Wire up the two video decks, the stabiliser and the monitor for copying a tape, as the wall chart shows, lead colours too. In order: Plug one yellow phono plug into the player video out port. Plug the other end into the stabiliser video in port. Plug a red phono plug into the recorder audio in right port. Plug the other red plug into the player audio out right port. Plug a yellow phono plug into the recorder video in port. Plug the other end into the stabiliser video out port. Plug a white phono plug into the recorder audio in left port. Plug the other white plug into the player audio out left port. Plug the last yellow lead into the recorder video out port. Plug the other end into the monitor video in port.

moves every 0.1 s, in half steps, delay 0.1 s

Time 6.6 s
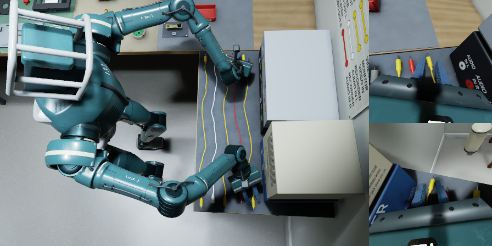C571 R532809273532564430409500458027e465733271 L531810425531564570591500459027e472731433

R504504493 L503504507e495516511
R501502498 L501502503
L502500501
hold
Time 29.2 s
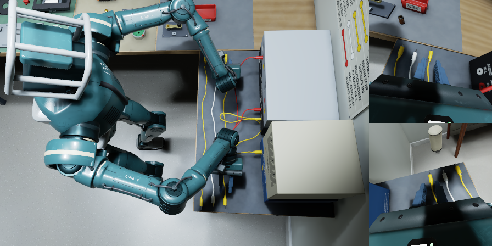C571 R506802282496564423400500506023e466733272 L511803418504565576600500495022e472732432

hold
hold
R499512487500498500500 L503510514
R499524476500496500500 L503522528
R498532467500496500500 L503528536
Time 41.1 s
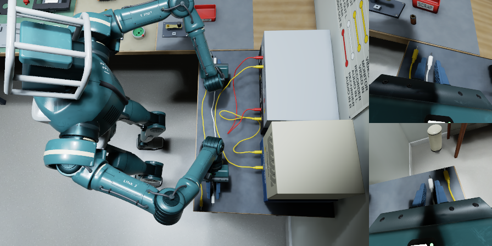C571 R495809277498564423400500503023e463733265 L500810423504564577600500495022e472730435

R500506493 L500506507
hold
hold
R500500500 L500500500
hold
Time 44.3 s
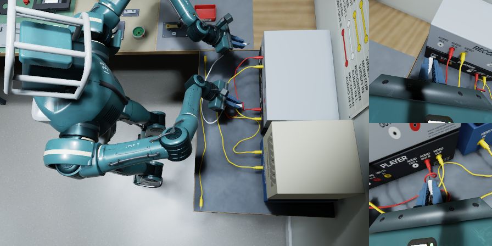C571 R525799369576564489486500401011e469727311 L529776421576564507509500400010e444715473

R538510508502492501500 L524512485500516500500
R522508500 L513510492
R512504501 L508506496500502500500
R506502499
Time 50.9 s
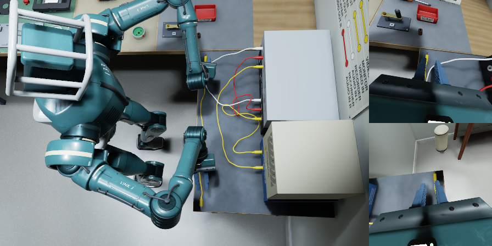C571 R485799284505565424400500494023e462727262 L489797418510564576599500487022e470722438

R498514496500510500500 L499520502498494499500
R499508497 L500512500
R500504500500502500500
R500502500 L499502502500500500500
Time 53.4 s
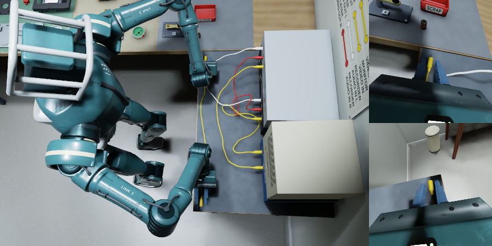C571 R483811272498564423400500503021e459733257 L489811427507564576600500491020e469729443

hold
hold
hold
R501490503500494500500 L501490496500506500500
R503474509500486500500 L502472489500514500500
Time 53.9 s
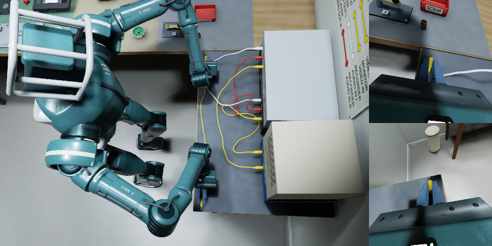C571 R483811272498564423400500503011e459733257 L489811427507564576600500491010e469729443

R511450519500470500500 L508448474500528500500
R520428531500454500500 L517426456500544500500e500442493
R529418539501444498500 L528412437500554500500e501430481
R535422541500442500500 L536412425503558499500
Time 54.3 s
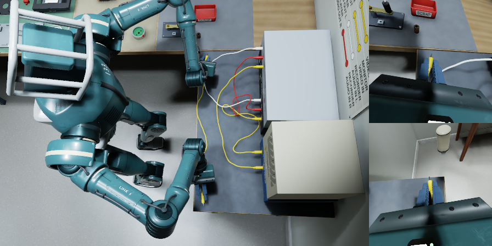C571 R485801276513564425402500483011e459727256 L491801422522565573596500472010e469722442

R541428539500442500500e487440494 L542418420503558499500
R544430542500440500500e482438491 L545422415500558500500
R545438547500440500500e482448491 L547434409500558500500
R548450554500440500500e484462492 L549456398500558500500
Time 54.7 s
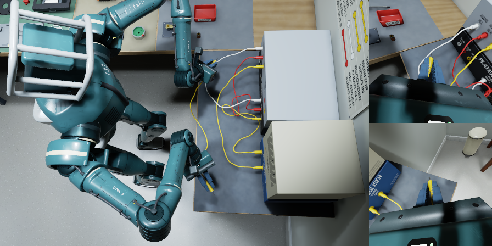C571 R494785285544565437418500443011e456714255 L500783405550564558576500435010e468709437

R555466561501440498500e487470494 L550476389500558500500
R560482569501440498500e493480500 L551488385500558500500
R561490574500440500500 L552492383498558499500
R561492577500440500500 L553492381498558499500
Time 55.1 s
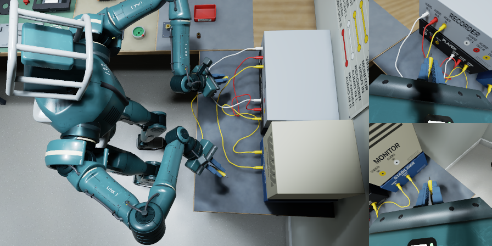C571 R505777298566564461449500414011e454707254 L510777383569564533543501410010e469704429

R573496575503444499500 L558498387498556499500
R589508569503448499500e511506512 L573508397500550500500
R588514552502460501500e516508520 L574514425500536500500
R565514529500478500500e513510516 L558516460498520499500
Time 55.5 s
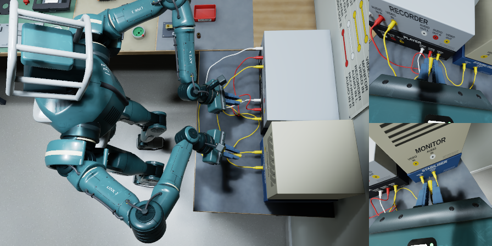C571 R520777313576564491488500401011e455707256 L522776359577564504505501400010e471705423

R540510512500490500500e511514512 L537512484497510501500
R521508504e507508507 L522508496
R512504501e504502505 L513504499
R506504502 L504504501500500500500
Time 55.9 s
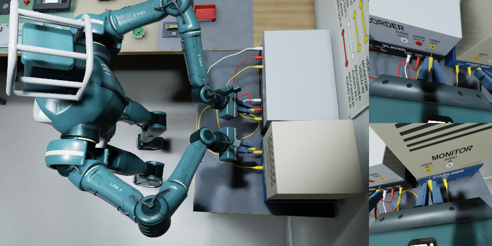C571 R530779317577564499499499400011e457709258 L531778353576564496495500400010e472708420

L502502501
hold
hold
hold
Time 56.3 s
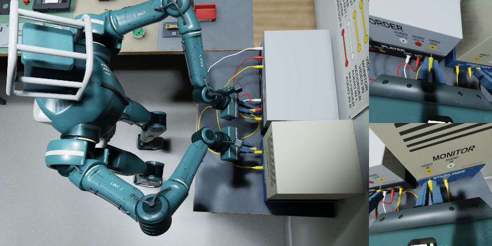C571 R531779317577564499499500400011e457709259 L532779353577564496495500400010e472709420

R507500497502496501500 L509500501
R514498497 L519500501
R517500497500496500500 L520500499
R514500500 L516500498
R512500501 L512500501
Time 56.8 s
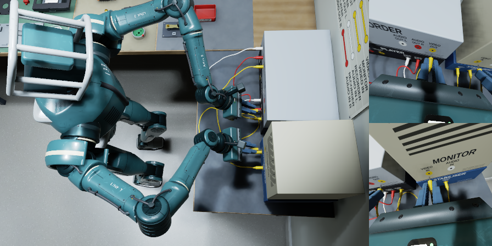C571 R533779317576565501501500400011e457709258 L535779353576564496495500400010e473710420

R509500501 L510500499
R510500499 L510500499
R510500499 L510500499
R510500499 L510498499
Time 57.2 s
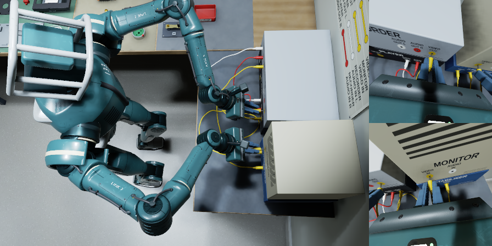C571 R535779317576564501502500400011e458710259 L537779353576564496495500400010e473710419

R509500501 L509500501
hold
hold
R513500502502500497500 L514500500499500497500
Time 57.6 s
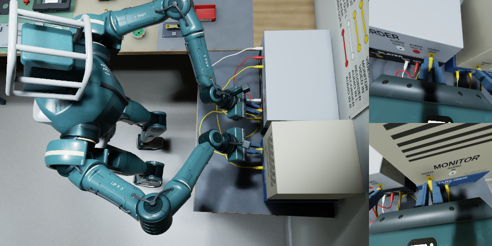C571 R536779317576565501501500400011e458710260 L538779353576565496494500400010e473710419

R523500501501500496500 L524500499499500494500
R528500502500500493500e506504509 L529500500500500493500
R529500500500498493500e506504509 L529500500500500493500
R528500502500498493500 L531500501500500493500
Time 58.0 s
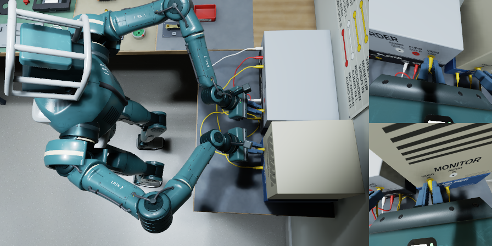C571 R538779317578563501501500400011e459711261 L540779353577563496494500400010e473711418

R523500501
L523502501499500494500
hold
hold
R512498501500500500500 L512500501500500500500
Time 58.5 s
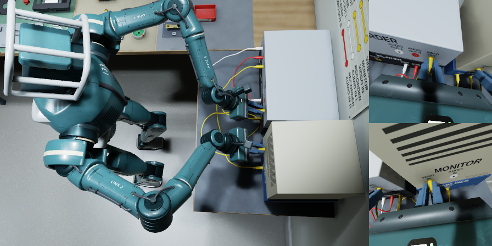C571 R539779317578563501501500400011e459711261 L540779353578562496494500400010e473712418

R500498500502500504500 L502500501499500504500e497488501
R497498501502500504500 L499500502
hold
R499500502
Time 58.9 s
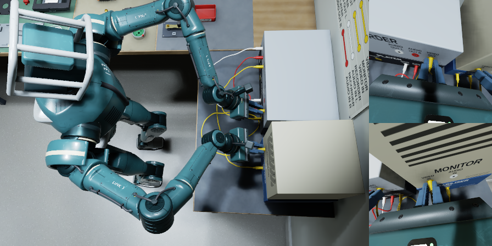C571 R539779317576564501501500400011e459710260 L540779353577564496494500400010e473710418

hold
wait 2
R499500502500498500540 L499502502499500502540
R497500501500498500540 L499502502499500502540
R498500499500500500540 L500500500500500500540
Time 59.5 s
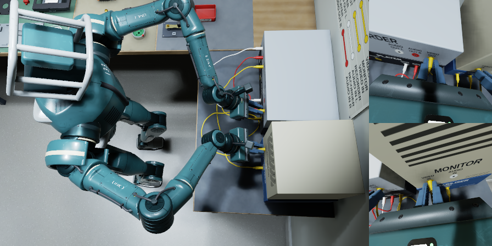C571 R539779317577564501502500400014e459710260 L540779353577564495494500400016e473710418

R500500500500502500537 L499498497500500500535
hold
R500500500 L500500500
hold
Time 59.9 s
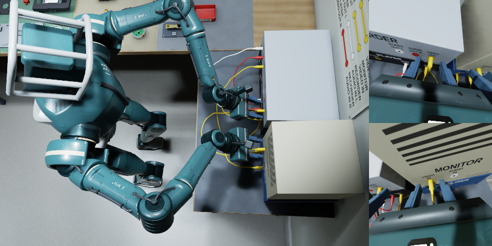C571 R538779317577564501501500400050e459710261 L540779353576564495494499400052e473710418

hold
R491492499 L492492502
R475478498 L473478504
R446460490499500504500e471464471 L447460510501500503500
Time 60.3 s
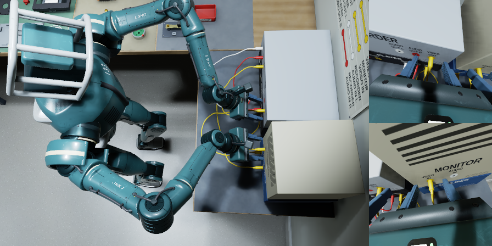C571 R538779317577564501501500400060e458710260 L540779353576564495494499400060e473710419

R415448479500500507500e454450457 L418448525503500507500
R396438472499500509500e437446443 L401438537502498511500
R390434470499500512500e429452441 L394432540501498513500
R404440474499500512500e432460450 L407440534501500510500
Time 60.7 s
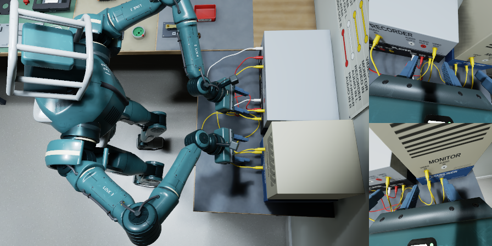C571 R522769313574567501501500400060e449701252 L525769357574567496494500400060e469700427

R428454481499500509500e447472464 L431454524500500507500
R457474488e467484481 L459474514501500506500
R483488496501500503500
hold
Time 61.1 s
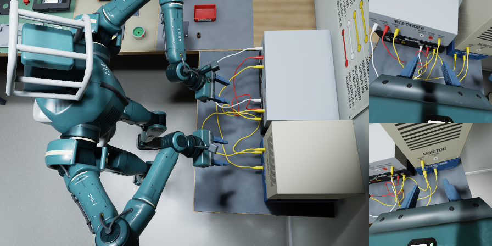C571 R507759309570571501501500400060e438695244 L510758363570571496494500400060e462692435

L502500501
hold
hold
hold
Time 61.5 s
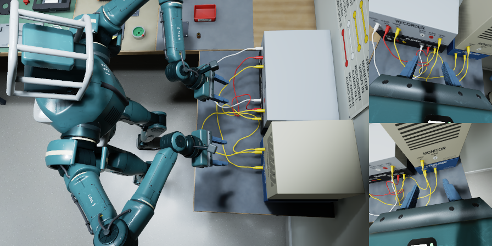C571 R506758309570572501501501400060e438695244 L509758363570572496494500400060e462692435

hold
hold
hold
hold
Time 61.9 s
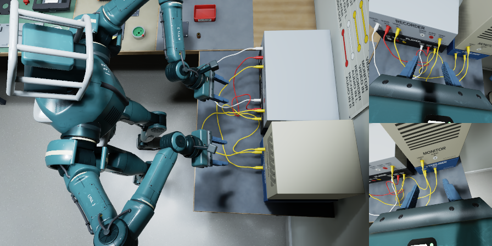C571 R506758309570572501501500400060e438695244 L509758363570572496494500400060e462692435

hold
hold
hold
hold
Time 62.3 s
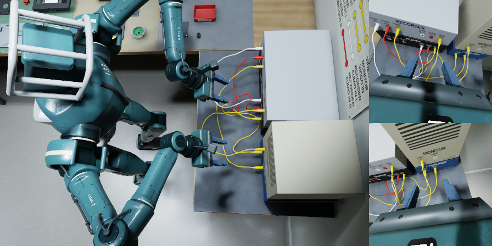C571 R506758309570572501501500400060e438695244 L509758363570572496494500400060e462692435

done
